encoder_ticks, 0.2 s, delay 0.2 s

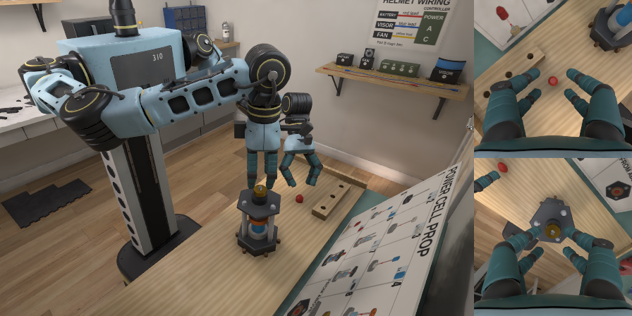R joints 87 9 -68 59 76 -107 99, 565 -53 214, -1 -1 -100, 62 -78 0, 32, tips 19 -25 131, 19 24 131, -19 24 131, -19 -24 131. L joints 31 29 -26 99 50 -79 75, 570 147 77, 40 -41 -82, -71 -71 0, 38, tips 19 27 131, 19 -27 131, -19 -27 131, -19 27 131. Torso joints 689. Base. Camera 814 -416 553, -54 63 -56, 76 65 -1
3039,2146,1278,2720,2909,825,3176,32,19,-25,131,19,24,131,-19,24,131,-19,-24,131,2399,2382,1755,3176,2615,1145,2906,38,19,27,131,19,-27,131,-19,-27,131,-19,27,131,689,0,0,2048

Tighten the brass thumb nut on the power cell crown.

3007,2146,1267,2729,2892,858,3179,34,19,-25,131,19,25,131,-19,25,131,-19,-25,131,2398,2381,1754,3176,2613,1146,2907,38,19,28,131,19,-27,131,-19,-27,131,-19,26,131,689,0,0,2048
